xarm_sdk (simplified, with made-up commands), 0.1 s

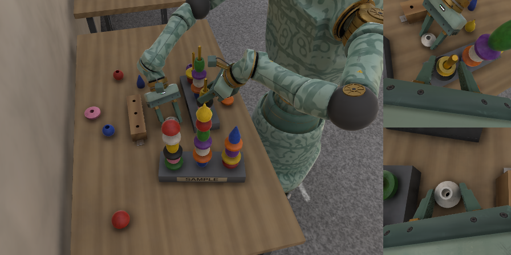R 597 71 22, -9 64 -76, 99 12 -1, 49. L 484 90 136, 46 -44 -77, -69 -72 0, 45. Base. Camera 768 720 826, -22 -58 -78, -93 36 0
right.set_servo_cartesian([597.3, 70.6, 22.0, -179.0, -40.2, 96.0])
right.set_gripper_position(379)
left.set_servo_cartesian([484.0, 89.7, 135.9, 179.9, -39.8, -43.5])
left.set_gripper_position(347)
base.move(0.0, 0.0, 0.0)

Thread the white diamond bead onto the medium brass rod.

right.set_servo_cartesian([597.3, 70.7, 21.6, -178.9, -40.1, 96.0])
right.set_gripper_position(358)
left.set_servo_cartesian([481.1, 93.3, 148.5, 179.9, -39.8, -43.5])
base.move(0.0, 0.1, 0.0)
